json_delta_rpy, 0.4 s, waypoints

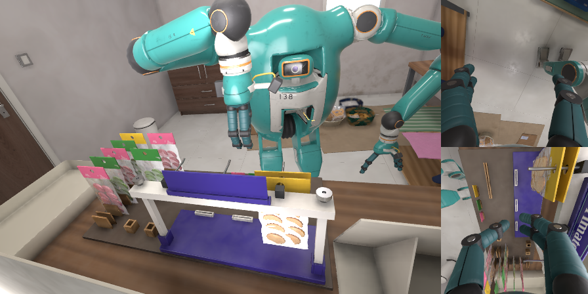R 478 -211 1049, 1 -1 -100, 97 -26 2, 15, tips 0 -17 145, 12 16 146, -12 16 146. L 117 364 589, 0 0 -100, -1 -100 0, 126, tips 0 75 145, 12 -74 147, -12 -74 147. Base. Camera 909 -217 1298, -85 -10 -52, -1 98 -18

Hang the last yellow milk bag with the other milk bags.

{"right": {"position": {"x": -85.8, "y": -118.5, "z": -4.1}, "rotation": {"roll": -0.1, "pitch": -0.6, "yaw": -0.3}, "thumb": {"thumb_x": 0.0, "thumb_y": -0.1, "thumb_z": 0.0}, "index": {"index_x": 0.0, "index_y": 0.1, "index_z": 0.0}, "middle": {"middle_x": 0.0, "middle_y": 0.1, "middle_z": 0.0}}, "left": {"position": {"x": -0.1, "y": 0.1, "z": 0.0}}}
